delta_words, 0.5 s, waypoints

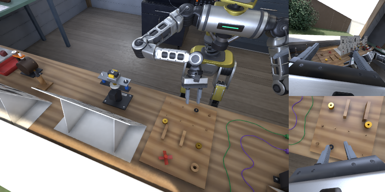R 240 627 484, 2 85 -53, -100 0 -4, 44. L 499 352 418, -91 7 -41, -41 -10 91, 110. Base. Camera 716, 0 77 64, 100 0 0

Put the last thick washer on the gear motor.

R right 35 down 31 near 9 ccw 5 L right 0 tipaway 0
